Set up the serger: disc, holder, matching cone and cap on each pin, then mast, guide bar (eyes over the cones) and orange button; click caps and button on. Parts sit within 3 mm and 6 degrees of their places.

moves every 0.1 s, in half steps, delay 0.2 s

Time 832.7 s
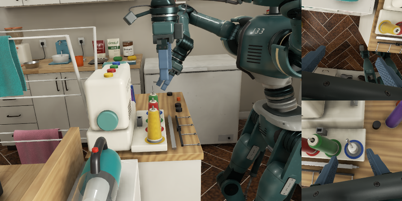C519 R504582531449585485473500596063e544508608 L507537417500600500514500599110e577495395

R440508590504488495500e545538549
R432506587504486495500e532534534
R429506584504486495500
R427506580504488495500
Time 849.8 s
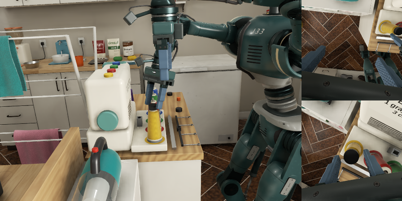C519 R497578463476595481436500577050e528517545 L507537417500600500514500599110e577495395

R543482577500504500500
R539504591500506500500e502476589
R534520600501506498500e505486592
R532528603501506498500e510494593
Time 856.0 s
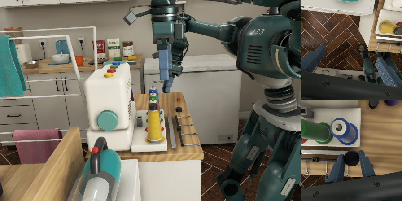C519 R511586528470595494476499597030e539518607 L507537417500600500514501599110e577495395

R487468392500504500500
R487468392499504502500
R486466393499504502500
R476468400500504500500
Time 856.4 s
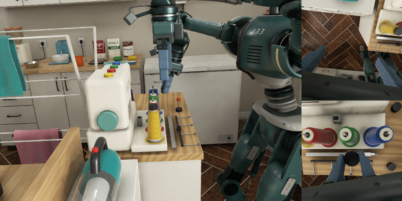C519 R508579505470595494480499598030e530513585 L507537417500600500514500599110e577495395

R463472413
R455482445500502500500
R453490475
R464498494
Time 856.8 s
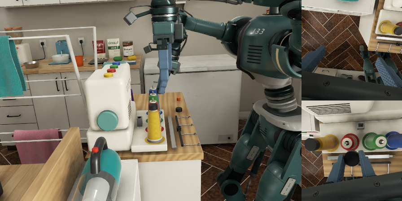C519 R503573485470595496482499598030e527512564 L507537417500600500514500599110e577495395

R480500499
R492500501499500502500
hold
hold
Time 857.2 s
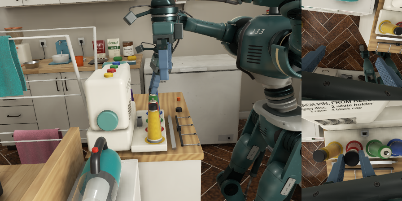C519 R496572483470595495483499598030e527513560 L507537417500600500514500599110e577495395

hold
hold
R500512500
R502522501
R503528500e498506499
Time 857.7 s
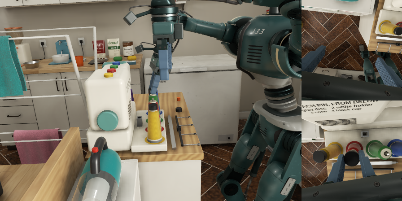C519 R496572483470595495483500598030e527513560 L507537417500600500514500599110e577495395

R500524500
R500526500
R500530500
R498532499
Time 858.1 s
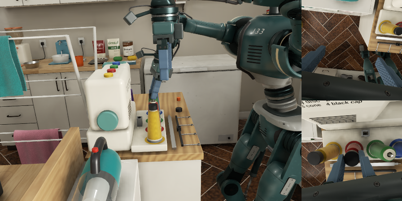C519 R496578483470595495483500598030e526514560 L507537417500600500514500599110e577495395

R498532499
R498534499
hold
hold
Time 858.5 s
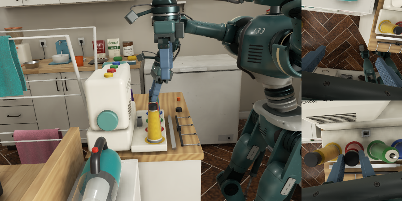C519 R496580483468595495483500599031e526516559 L507537417499600500514501599110e577495395

hold
R500524500
R500516500
R500506500
R500496500
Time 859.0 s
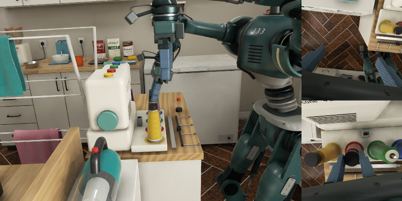C519 R496580483468595495483500599030e526516559 L507537417500600500514501599110e577495395

hold
R500494500
hold
hold
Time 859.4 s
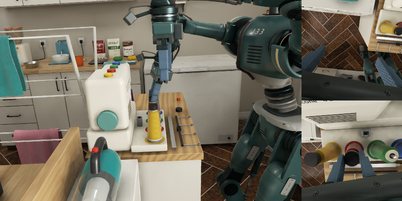C519 R496580483469595495483500598030e526516559 L506537417500600500514500599110e577495395

R500494500500500500520
hold
hold
hold
R503502500
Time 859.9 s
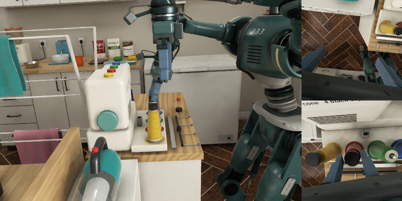C519 R496579483469595495483500598042e526515560 L507537417500600500514500599110e577495395

R512494502
R524484509
R540480527501498496500
R553488546502496494500
